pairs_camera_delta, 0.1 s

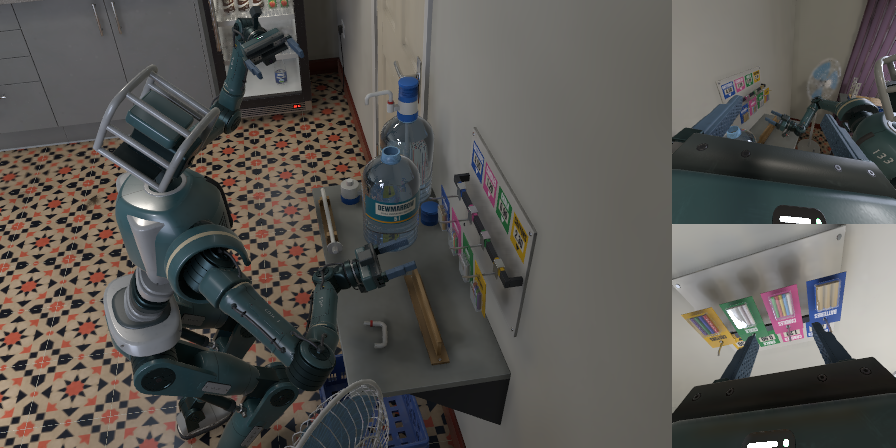R 172 72 1563, 93 -34 -12, -14 -65 75, 75. L -143 -409 1641, 48 60 -64, -85 49 -18, 110. Base. Camera 1264, -5 -76 -65

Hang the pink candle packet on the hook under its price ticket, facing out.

R: position x=-13 y=+3 z=+0 rotation rx=+0.0 ry=+0.2 rz=-0.1 | L: position x=+0 y=+0 z=+0 | base forward=+0 left=+0 turn_left=+0.0
